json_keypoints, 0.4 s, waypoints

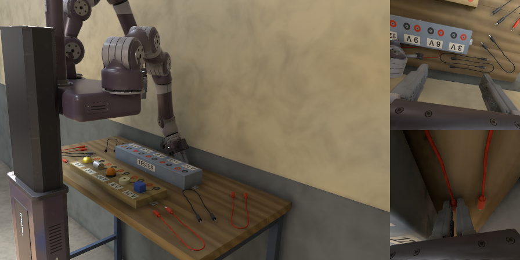R 432 -98 837, 8 -50 -87, 99 15 0, 11. L 373 178 1125, 0 0 -100, 0 100 0, 94. Base. Camera -514 -1049 1348, 70 67 -25, 70 -71 5
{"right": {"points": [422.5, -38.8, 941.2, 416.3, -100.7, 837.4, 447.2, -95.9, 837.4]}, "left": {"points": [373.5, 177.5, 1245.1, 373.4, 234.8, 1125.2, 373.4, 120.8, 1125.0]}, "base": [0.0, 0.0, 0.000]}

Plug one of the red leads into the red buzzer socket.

{"right": {"points": [421.6, -41.2, 966.5, 421.2, -101.8, 862.4, 441.1, -98.7, 862.5]}, "left": {"points": [363.8, 173.3, 1245.2, 374.8, 211.0, 1128.0, 368.2, 152.4, 1123.4]}, "base": [0.1, -0.2, -0.001]}
